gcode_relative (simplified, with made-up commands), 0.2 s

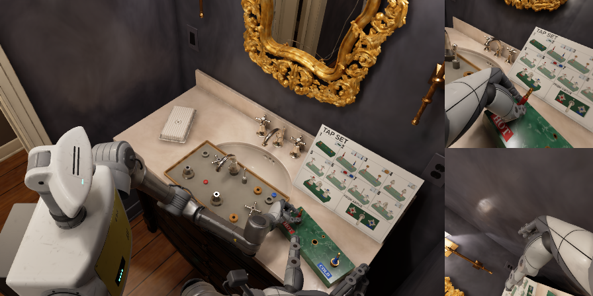R 582 -147 688, 50 86 -13, 86 -51 -3, 104, tips 9 -10 133, 25 112 135, 7 113 135, -11 113 131. L 682 304 85, 82 3 -57, 3 -100 0, 1, tips 16 -37 134, 17 -59 135, 7 -49 68, -11 -47 60. Base. Camera 402 -435 1288, -1 67 -74, 100 0 -1

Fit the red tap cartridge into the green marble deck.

T2 G91 G1 X-0.5 Y-0.4 Z-1.1 A0.0 B0.0 C0.0 S0.0
